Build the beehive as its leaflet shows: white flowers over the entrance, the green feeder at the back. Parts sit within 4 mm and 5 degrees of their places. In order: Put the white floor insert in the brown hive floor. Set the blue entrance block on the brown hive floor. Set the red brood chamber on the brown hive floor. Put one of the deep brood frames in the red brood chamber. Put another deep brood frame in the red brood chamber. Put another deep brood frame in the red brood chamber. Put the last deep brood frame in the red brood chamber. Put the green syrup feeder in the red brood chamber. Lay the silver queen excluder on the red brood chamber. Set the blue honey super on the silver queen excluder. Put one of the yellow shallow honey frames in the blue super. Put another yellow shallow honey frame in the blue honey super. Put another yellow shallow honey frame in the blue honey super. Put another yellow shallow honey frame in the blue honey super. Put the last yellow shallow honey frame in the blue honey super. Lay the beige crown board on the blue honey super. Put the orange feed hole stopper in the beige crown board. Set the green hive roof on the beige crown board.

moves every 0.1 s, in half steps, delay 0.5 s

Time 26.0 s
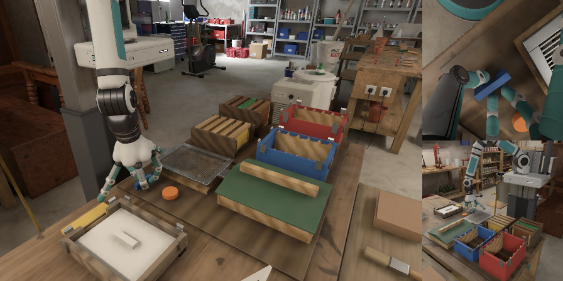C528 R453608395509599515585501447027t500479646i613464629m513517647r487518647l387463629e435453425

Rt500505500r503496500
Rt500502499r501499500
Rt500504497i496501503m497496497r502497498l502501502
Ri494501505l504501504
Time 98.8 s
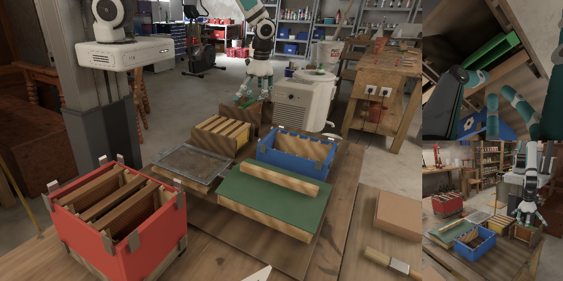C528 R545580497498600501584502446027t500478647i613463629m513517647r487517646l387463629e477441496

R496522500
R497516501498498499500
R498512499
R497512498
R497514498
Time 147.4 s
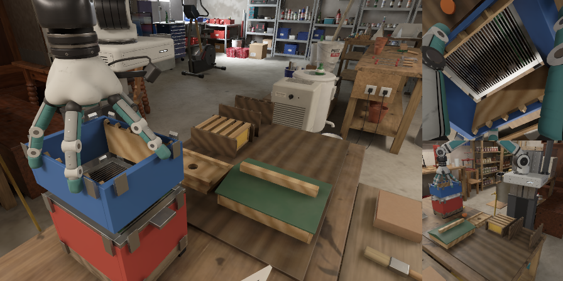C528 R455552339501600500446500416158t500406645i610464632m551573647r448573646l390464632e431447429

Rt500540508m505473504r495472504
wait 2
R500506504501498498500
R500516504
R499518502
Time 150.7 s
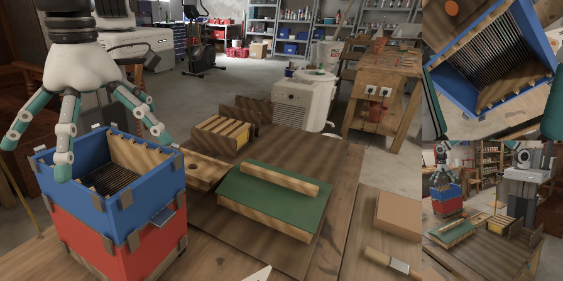C528 R456546340501600501447501415158t500383627i612463629m569596629r431596629l387464628e431438428

hold
Rt500502502m499498502r501498502
Rt500509508m494492507r506492507
Rt500517514m489485513r512484514
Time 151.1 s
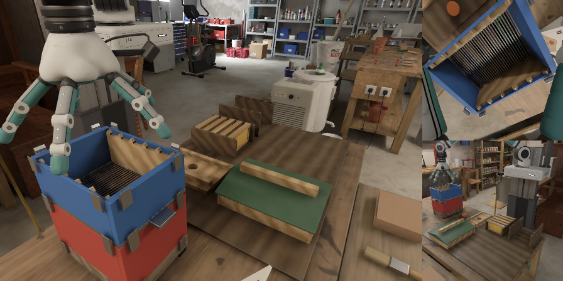C528 R456544339501600501447501415158t500383627i612463629m569596629r431596629l387464628e431435427

Rt500521515i499500501m487482514r514480515l501500501
Rt500519512i499500502m488484512r511485511
Rt500513507r507490506
Rt500505503i501500500
Rt500502501
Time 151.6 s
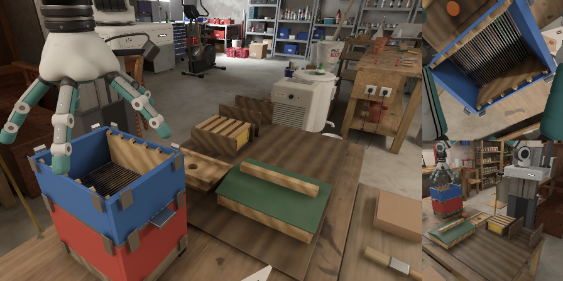C528 R456544339501600501447501415158t500388632i612463629m567592632r433592633l387464628e431435427

R500496504m499498501r501498501l499500500
R506498513500496500500t500504500m497496500r503496500
R515498529500490500500t500507500m495493500r505493500
R522498540500486500500t500510500m494492500r506492500
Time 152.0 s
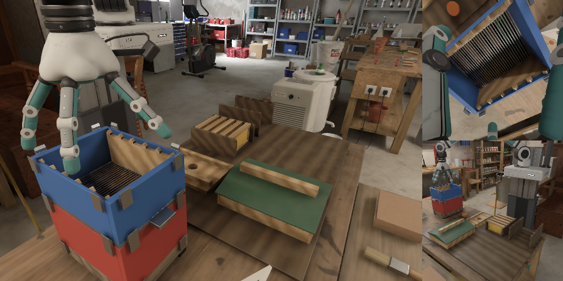C528 R456544339501600501447501415158t500409646i612463629m554575646r446574646l388464629e431435427

R526498545501482498500t500511500m494492500r506492500
R527498546501482498500t500509500m494492500r506491500
R527500546501482498500t500507500m494491500r507491500
R527500546501482498500t500505500m494491500r507491500
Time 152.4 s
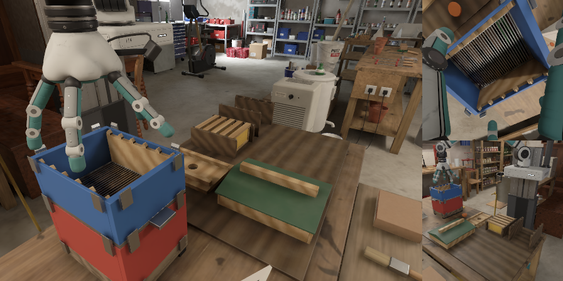C528 R457544341501600501449502414158t500412647i613463629m551571647r448571647l387463629e432435428

R529500547501482498500t500505500m493491500r507491500
R527498546500482500500t500506500m493491500r507490500
R527498546498482499500t500507500m493491500r507490500
R527498546501480498500t500508500m493491500r507490500
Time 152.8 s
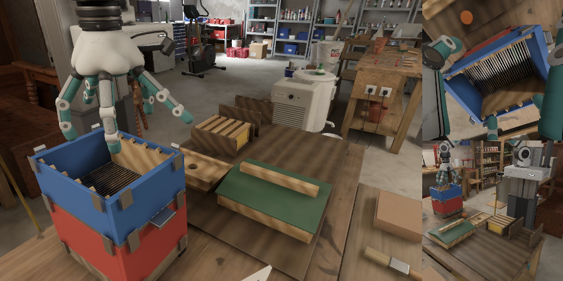C528 R463544350502600502461502408133t500425647i613463629m544561647r456560647l387464629e434430432

R527500546501476498500t500509500m493490500r507490500
R527502546501478498500t500509500m493490500r507490500
R527502546501484498500t500508500m493490500r507490500
R527502546501486498500t500508500m493490500r507490500
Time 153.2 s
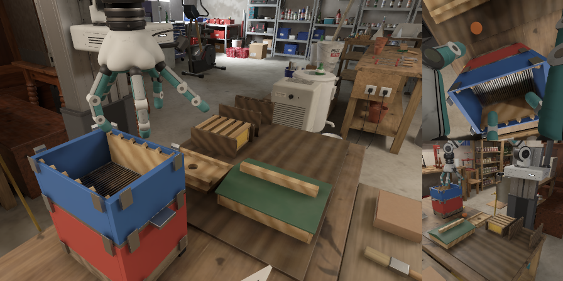C528 R469544360502600502474502403111t500432647i613463629m536550647r464549647l387464629e436426437

R527504546501488498500t500509500m493490500r507490500
R526508545501490498500t500511500m493490500r507490500
R526510545500490500500t500511500m493490500r507490500
R523512538500486500500t500512500m493490500r507490500
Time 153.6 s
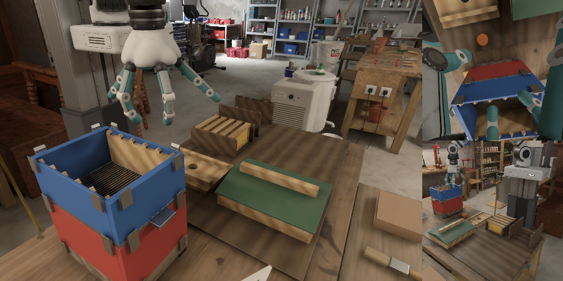C528 R475545370502600503490503401086t500442647i613463629m528539647r472538647l387464629e438422442

R520512532501482498500t500511500r504496500
R517514532501482498500t500512500r504496500
R519518536501484498500t500511500m497496500r503497500
R521520537501484498500t500511500
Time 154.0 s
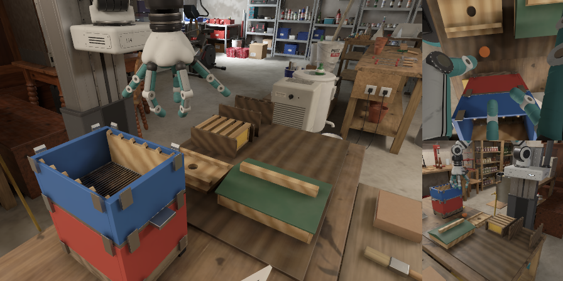C528 R481547380503600503499503400060t500454647i613463629m520528647r480527647l387464629e440420447

R524520540501484498500t500504498i499500500m497496498r503496498
R524520540501484498500t500501499m499499499r500499499
R523522541501484498500t500502500
R523522541499484497500t500503499m498498499r501498499
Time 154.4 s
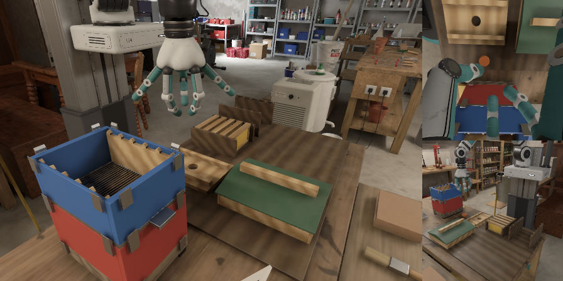C528 R486550388503600504512504401038t500468647i613463629m514520647r486520647l387464629e443419449

R523522541498484499500t500510496i501500499m495493496r505493496l503501503
R523520541500484500500t500515492i498501502m492488493r509488493l506502505
R524520540501484498500t500511495i496502503m494491495r506491495l507502506
R523522541501484498500t500492504i499501501m505506503r496506503l503501503
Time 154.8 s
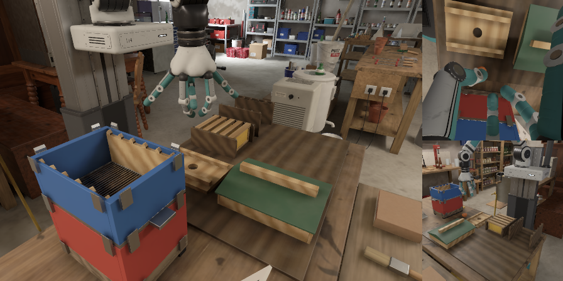C528 R491555396503600505524504403028t500474646i610464632m512517646r488517646l387464629e446420450

R523522541501484498500t500490506i507498494m506510505r494510505l495498495
R524520540501482498500t500492506
R524520540501482498500
R523522541501484498500
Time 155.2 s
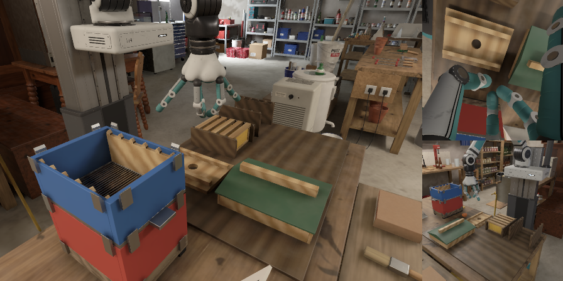C528 R498561406503600505537504407005t500488640i606466636m507508641r493508641l392465634e451421453

R523522541501484498500
R524522540501484498500
R524522540501484498500
R524520540499484497500
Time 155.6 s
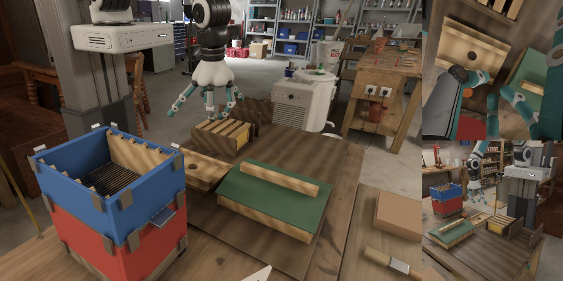C528 R503565414503600506548504412026t500478646i611464631m512517646r488517646l389464630e455422454

R523520541499484497500
R522522540501484498500
R524522540501484498500
R524520540501484498500
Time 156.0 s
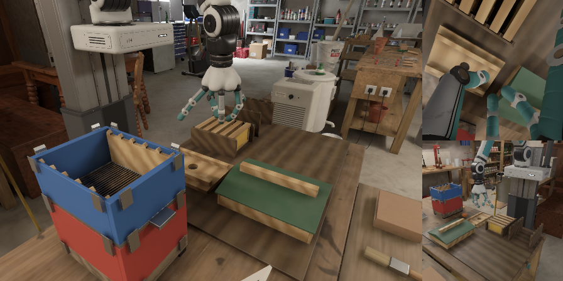C528 R508571423503600507558504419027t500479647i612464630m513517646r488518646l387463629e460425456

R522520540501484498500
R523520538501484498500
R524522540501484498500
R524522540501484498500
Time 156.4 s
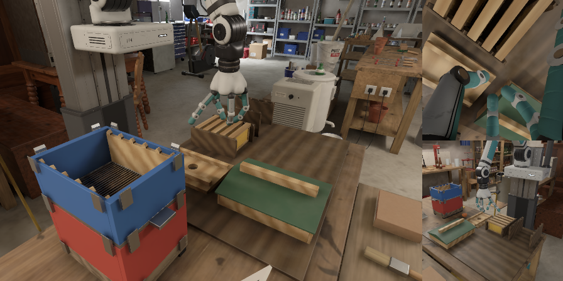C528 R514576432503600507568503427027t500479647i612464630m513517646r487518646l387463629e465427459

R524522540501484498500
R521518535501484498500
R517514530498486499500
R511508519
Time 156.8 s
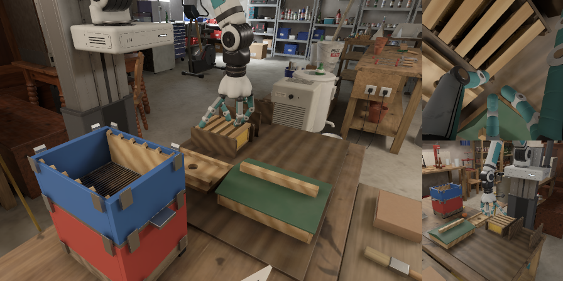C528 R520581441503600508577503436027t500479647i612464630m513517646r487518646l387463629e471431462

R503502507501498498500
hold
hold
hold
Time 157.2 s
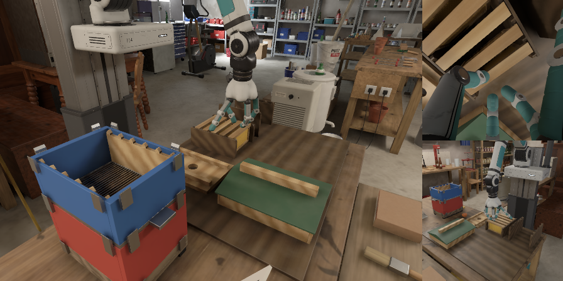C528 R525586449502600509584503446027t500479647i612464630m513517646r487518646l387463629e476434465

hold
hold
R497500498
R495500497
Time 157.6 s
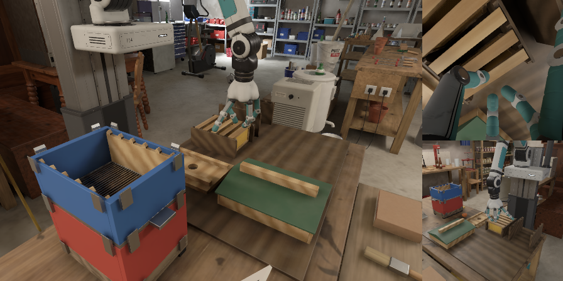C528 R526586451502600509585503447027t500479647i612464630m513517646r487518646l387463629e478435466

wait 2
R498510499
R498522499
R498522499
R498516499
R497514498
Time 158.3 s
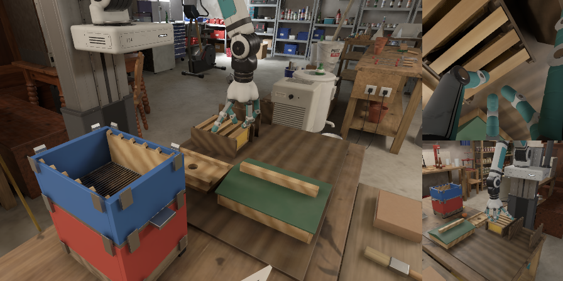C528 R526587451502600509585503447027t500479647i612464630m513517646r487518646l387463629e478436466

R498514499
R498512499
R497512501
Rt500499500
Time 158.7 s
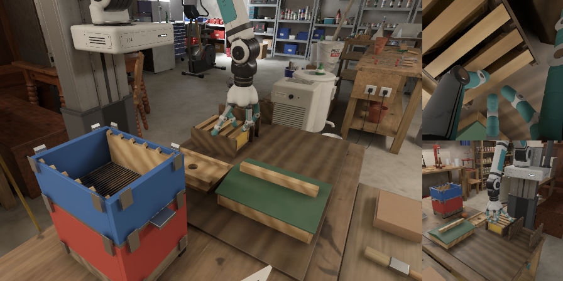C528 R526590450502600509585503447027t500479647i612464630m513517646r487518646l387463629e480438465

R496502500t500498500
Rt500499500m500499500r500499500
Rm498497501r502497501
Rt500498501
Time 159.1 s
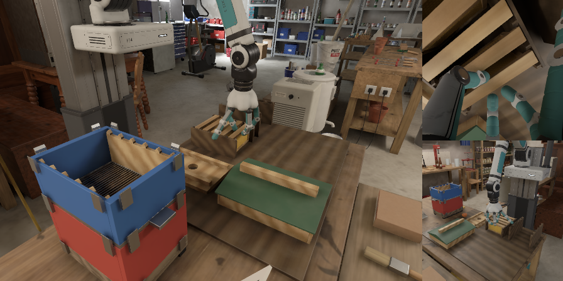C528 R526594450502600509585503447026t500479647i612464630m513517646r487518646l387463629e481441464

Rm497496500r503496500
Rm497496499r503495499
Rt500501500m498497498r502497498l501500501
Rt500506497i497501502m496495496r503496496l503501503
Rt500510495i494502505m495493495r505493495l506502505
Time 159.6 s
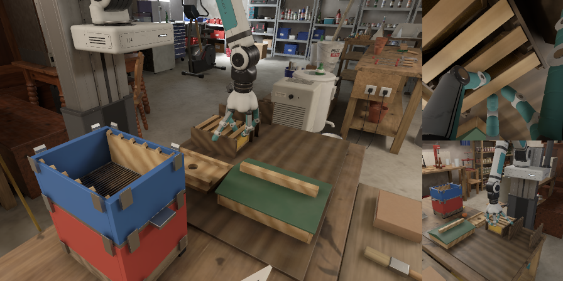C528 R526595450502600509585503447025t500481645i612464630m513517646r488517646l387463629e482442464

Ri492502507r504494496l506502505
Ri494502505m497493497r503493497l506502505
Ri496501503l506502505
Rl506502504
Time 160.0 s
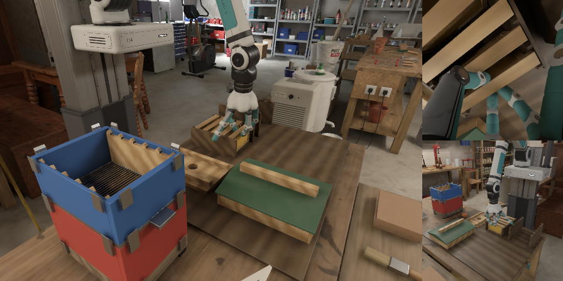C528 R526595450502600509585503447019t500481646i612464630m510514647r490514647l388463629e482442464

Ri497501502m498492496l506502504
R498496499l506502504
R498488499r502493496l506502504
R497476501i498501501l507502504
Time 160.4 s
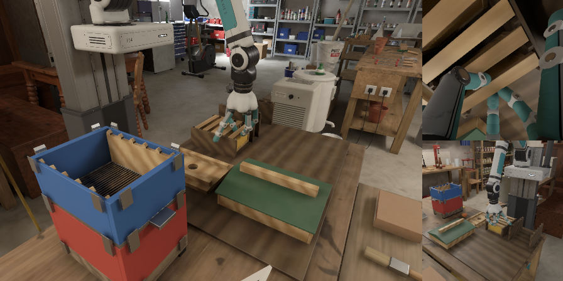C528 R526595450502600509585503447017t500482645i603467638m509514646r491514646l394465635e482442464

R497458501i497501502l507502504
R498444499l507502504
R498434499i497501502r501493497
R497430498500502500500
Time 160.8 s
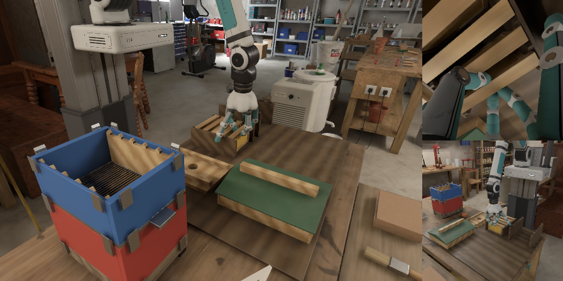C528 R526594450502600509585503447017t500482645i600468640m509513646r491513646l401468640e481442464

R493420493i499500500m498493496
R483416482
R468422458t500509495i499500500m499493496
R453436436500500500500i497501501m499493497
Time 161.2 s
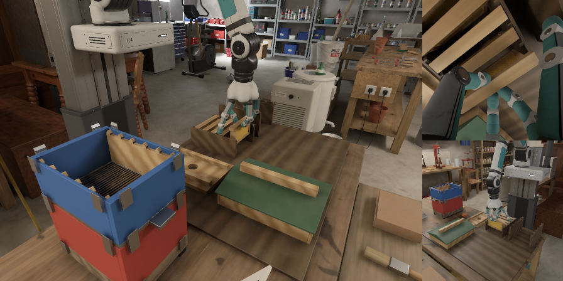C528 R526585450503600509585502447017t500482645i597469642m509513646r491513645l409470644e478435466

R443450423
R438460419i496501502r501493497
R436464418i496501502m499492497
R436466418498500499500
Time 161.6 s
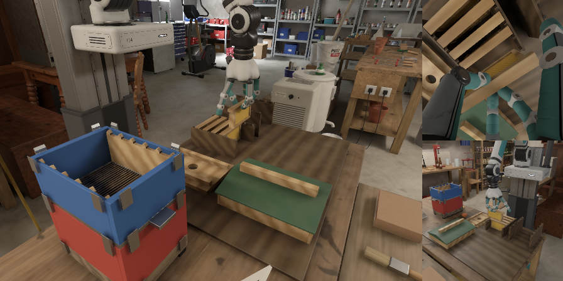C528 R522566446503600509584502447017t500482645i595469642m509513646r491513645l411471645e465422469

R437464417
R437464417
R439464418
R438464419
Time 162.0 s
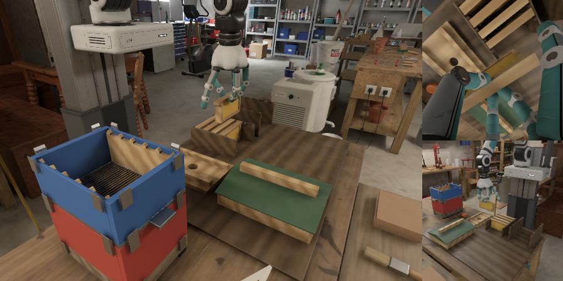C528 R512557431503600509585502447017t500482645i592470644m509513646r491513646l411471645e457418465

R438464419498500499500
R436464418
R436464418
R439464418497500501500t500510495m500492497r500493498
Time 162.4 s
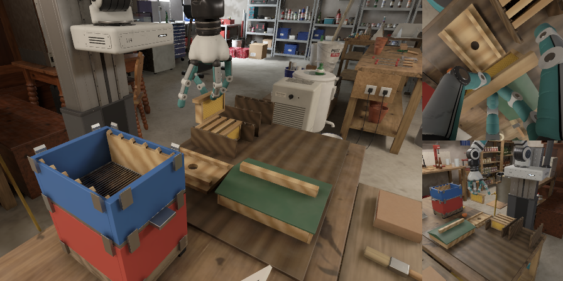C528 R497549410504600508585501447017t500482645i589471645m509513646r491513646l411471645e446415459

R439464418
R438466419
R436478418498500499500
R435490416
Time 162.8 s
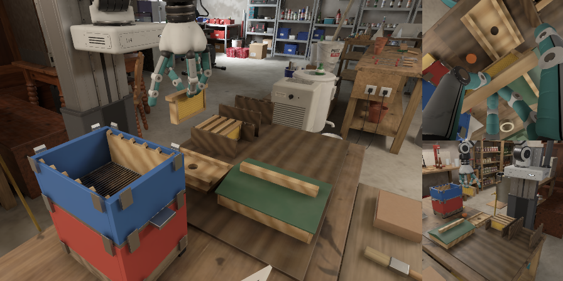C528 R483541391505600508585500447017t500482645i589471645m509513646r491513646l411471645e438414454

R434498414
R434502417
R437502421498500499500
R442502427
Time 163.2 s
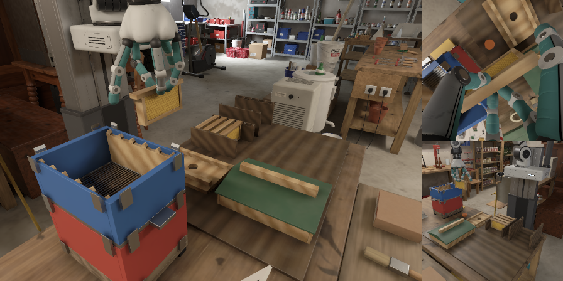C528 R472535375506600507585499447018t500482645i589471645m510513646r491513646l411471645e434416449

R456502446t500510494r499492496
R472500465
R488498485
hold
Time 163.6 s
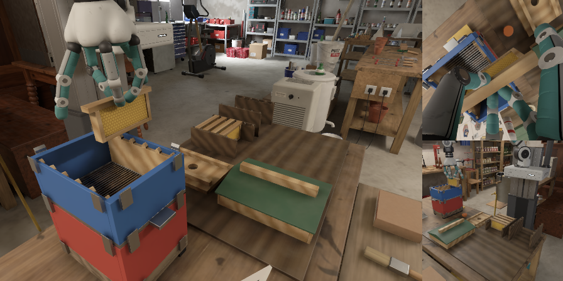C528 R458535355506600507585499447018t500482645i589471645m510513646r491513646l411471645e430423439

hold
Rr499493498
R498498503
hold
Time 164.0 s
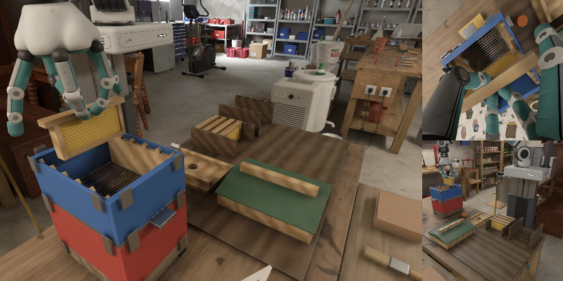C528 R450535344507600507585498447017t500482645i589471645m510513646r490513646l411471645e427430431

R498496506
hold
hold
hold
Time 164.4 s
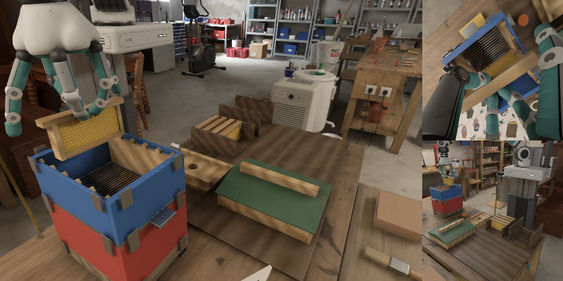C528 R450536344507600507585498447018t500482645i589471645m510513646r490513646l411471645e427430431

R500510504501500503500
R500522504502498504500
R500534504502498504500
R500540504
